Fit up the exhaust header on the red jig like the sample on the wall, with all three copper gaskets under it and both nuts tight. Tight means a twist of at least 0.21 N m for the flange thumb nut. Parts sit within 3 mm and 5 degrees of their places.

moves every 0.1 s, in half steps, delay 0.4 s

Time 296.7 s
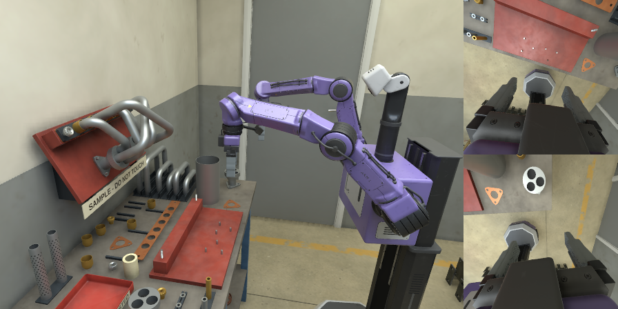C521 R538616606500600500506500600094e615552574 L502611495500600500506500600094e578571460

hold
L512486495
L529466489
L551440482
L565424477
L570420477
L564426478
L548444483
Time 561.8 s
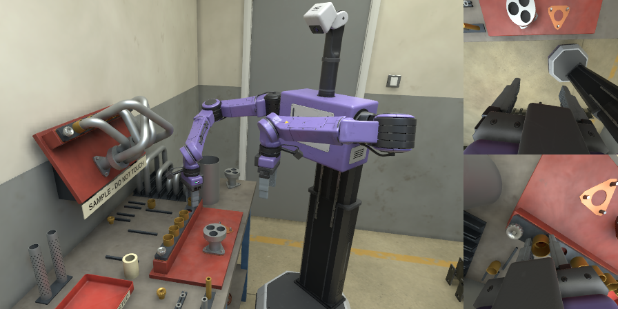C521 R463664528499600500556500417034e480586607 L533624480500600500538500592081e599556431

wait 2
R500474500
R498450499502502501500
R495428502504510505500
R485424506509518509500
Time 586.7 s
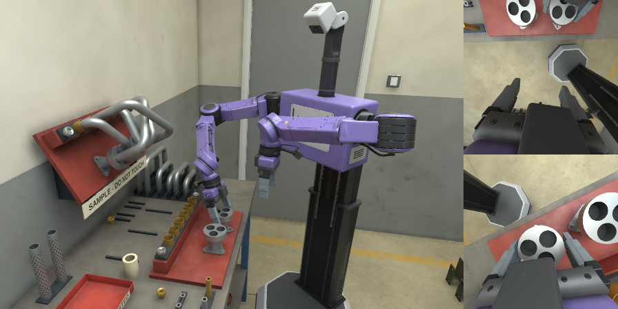C521 R496665504530594485456500410088e479587592 L532624480500600500538500592081e599556431

R460408585515534506500e505448585
R450418603518540505460
R445428616518544508460
R441440623518546508460
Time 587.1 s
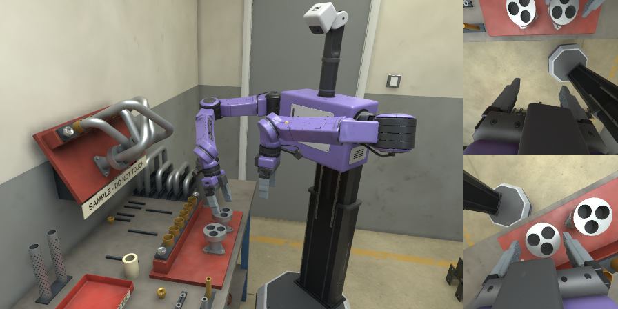C521 R495652506529594485454500411088e478580596 L533624480500600500538500592081e599556431

R442448626517546507485
R440454629517548507500e545492609
R439458631516548509500
R438462633516548509500
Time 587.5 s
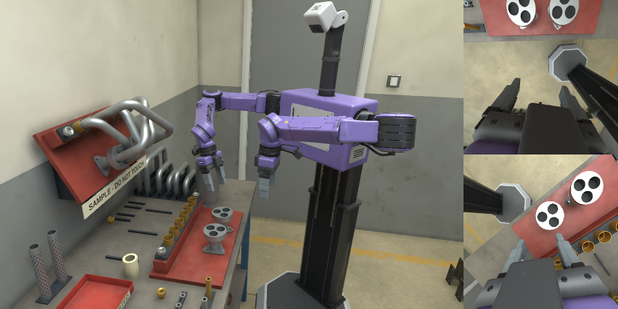C521 R489640518524596486440504420061e480573610 L532623480500600500538500592081e599555431

R436466632515548510500
R436470633513548509500
R437476634513548509500
R436482636513548509500
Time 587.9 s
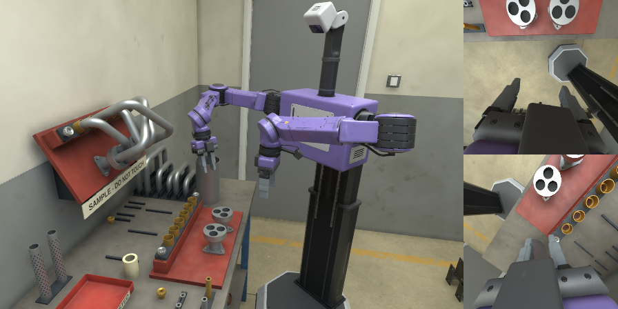C521 R479631540516598490419507441032e486570628 L532624480500600500538500592081e599556431

R438498637512550511500
R441516636511550513500
R448542631509550512500
R455566623509548512500e565524547
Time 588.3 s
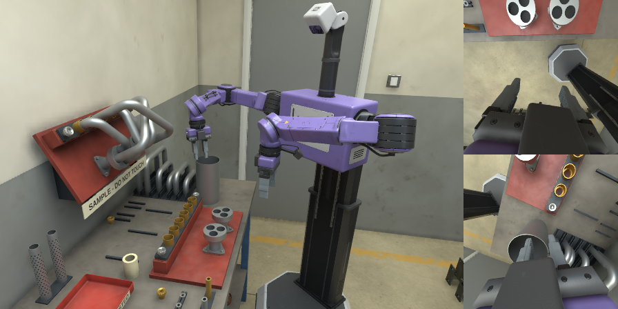C521 R469626560508599493407505464032e496572642 L532624480500600500538500592081e599556431

R464592606508546511500
R471610587507544513500
R479610559506534510500
R484598537504522509500
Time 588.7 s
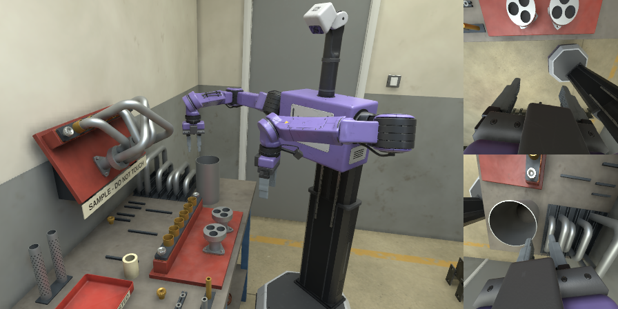C521 R460627581501600496401501490032e507577652 L532624480500600500538500592081e599556431

R490568518
hold
hold
hold
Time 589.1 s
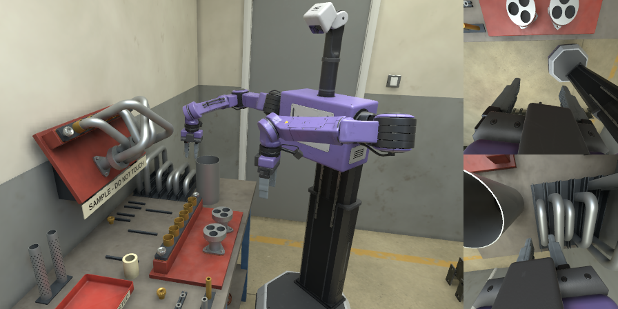C521 R455642596495600500401495514032e514580657 L532624480500600500538500592081e599556431

hold
hold
hold
R499520502
